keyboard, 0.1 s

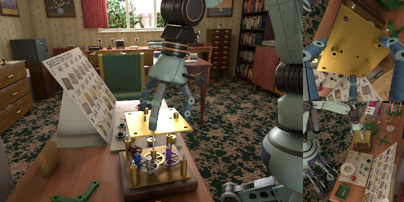R 18 212 491, -20 98 -5, -96 -21 -19, 115, tips 0 -64 148, 59 31 147, -58 32 147. Base. Camera 360, -1 33 94, 100 2 0

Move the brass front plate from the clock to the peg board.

> d2 w16 x15 index 0 1 -1 middle -1 0 -1
